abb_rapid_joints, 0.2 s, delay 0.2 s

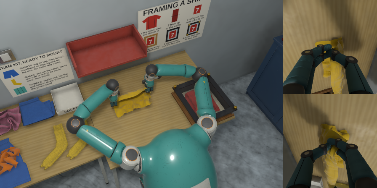R joints 128 55 -69 99 93 -96 -109, 550 -75 126, 19 1 -98, -98 -3 -19, 0, tips 0 -2 142, 12 2 144, -12 6 145. L joints 132 73 -79 109 -82 89 55, 536 172 125, 19 0 -98, 97 -17 19, 0, tips 0 -1 141, 12 -3 144, -12 -3 144. Torso joints 288. Base. Camera -378 395 1491, 53 -25 -81, -41 -91 1
T_ROB_R: MoveAbsJ [128.1,55.3,-69.3,99.1,92.8,-95.8,-108.7], vmax, fine, tool0;
T_ROB_R: g_MoveTo 0.0;
T_ROB_R: Set_thumb [0.0,-2.3,141.6];
T_ROB_R: Set_index [11.5,1.7,143.5];
T_ROB_R: Set_middle [-11.5,6.1,145.5];
T_ROB_L: MoveAbsJ [132.5,73.1,-78.7,108.6,-81.5,89.0,55.4], vmax, fine, tool0;
T_ROB_L: g_MoveTo 0.0;
T_ROB_L: Set_thumb [0.0,-1.1,140.9];
T_ROB_L: Set_index [11.5,-3.4,144.3];
T_ROB_L: Set_middle [-11.5,-2.6,144.4];
Set_torso [287.8];
Set_base [0.0,0.0,0.0];

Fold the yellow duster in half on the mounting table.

T_ROB_R: MoveAbsJ [125.2,55.5,-69.5,101.9,94.5,-95.4,-106.5], vmax, fine, tool0;
T_ROB_R: Set_thumb [0.0,13.4,132.2];
T_ROB_R: Set_index [11.5,-10.1,137.4];
T_ROB_R: Set_middle [-11.5,-10.4,137.3];
T_ROB_L: MoveAbsJ [130.0,73.4,-79.2,112.1,-79.9,88.6,57.9], vmax, fine, tool0;
T_ROB_L: Set_thumb [0.0,-15.1,132.1];
T_ROB_L: Set_index [11.5,9.8,137.3];
T_ROB_L: Set_middle [-11.5,10.8,137.2];
